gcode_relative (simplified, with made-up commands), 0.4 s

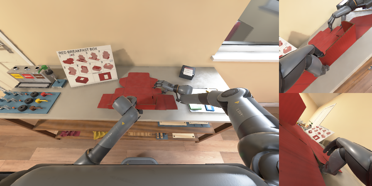R 656 -154 39, 30 56 -77, 37 68 64, 46, tips 17 15 123, 26 77 125, 6 78 124, -15 78 121. L 456 41 81, -2 -2 -100, -98 19 2, 0, tips 17 -40 122, 24 -54 123, 6 -52 123, -13 -50 120. Base. Head 0 52. Camera 126 0 669, 62 0 -79, 0 -100 0

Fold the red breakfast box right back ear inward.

T1 G91 G1 X-0.6 Y1.0 Z6.7 A0.0 B0.0 C-0.5 S45.5
T2 G91 G1 X-4.4 Y1.2 Z-43.3 A-0.1 B-5.3 C0.1 S0.0
